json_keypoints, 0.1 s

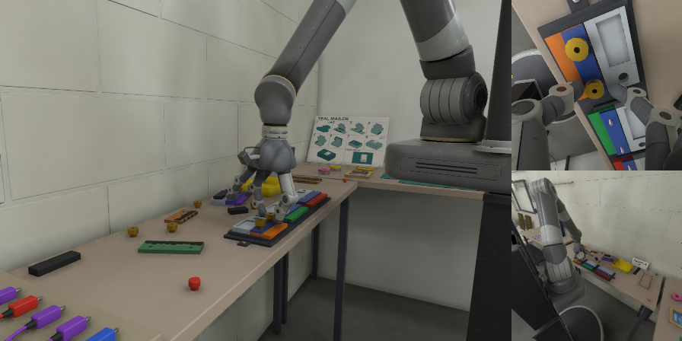R 358 332 852, 5 -1 -100, 98 -17 5, 33, tips 0 -29 176, 30 124 157, 0 27 178, -30 123 158. Base. Camera -129 963 1085, 64 -75 -17, -76 -65 1
{"arm": {"points": [351.8, 333.1, 972.2, 332.2, 336.0, 850.9, 383.9, 327.1, 853.7], "thumb": [0.0, -28.6, 175.7], "index": [30.3, 124.1, 156.9], "middle": [0.0, 27.2, 178.4], "ring": [-30.3, 123.4, 158.3]}, "base": [0.0, 0.0, 0.000]}

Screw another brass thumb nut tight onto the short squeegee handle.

{"arm": {"points": [351.8, 330.3, 972.4, 332.7, 323.6, 851.1, 383.4, 340.1, 854.0], "thumb": [0.0, -29.0, 175.8], "index": [30.3, 123.9, 157.2], "middle": [0.0, 27.3, 178.4], "ring": [-30.3, 124.7, 157.4]}}
